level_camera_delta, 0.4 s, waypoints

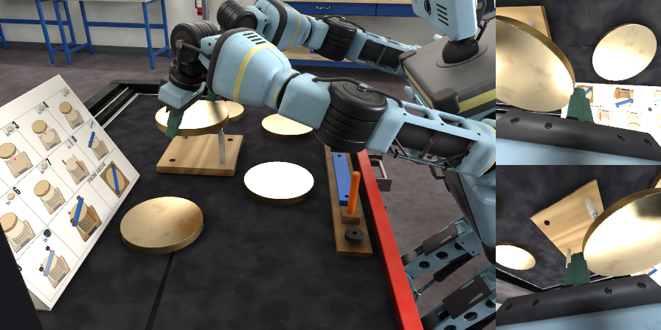R -96 351 941, -34 93 14, -33 2 -94, 0. L -166 358 767, -33 93 14, -34 2 -94, 0. Base. Camera 528, 0 50 87, 100 1 0

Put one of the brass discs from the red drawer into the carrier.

R501490492495497503500 L511487527505505501500 B499470443
